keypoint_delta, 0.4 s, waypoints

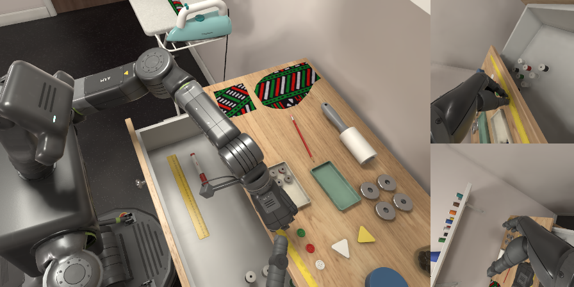R 135 355 47, 55 -2 83, 79 34 -52, 96, tips 15 -12 123, 21 106 124, 4 106 125, -13 107 122, -28 104 102. L 175 669 221, 38 91 18, -41 -1 91, 0, tips 17 -42 126, 20 -56 127, 6 -44 72, -10 -40 64, -21 -39 58. Camera 873, 3 84 54, 100 -4 0

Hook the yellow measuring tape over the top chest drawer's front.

R500500500499500500499499500 L479433504511497497512496488t500478492i499522491m500500496r500500495l500500497
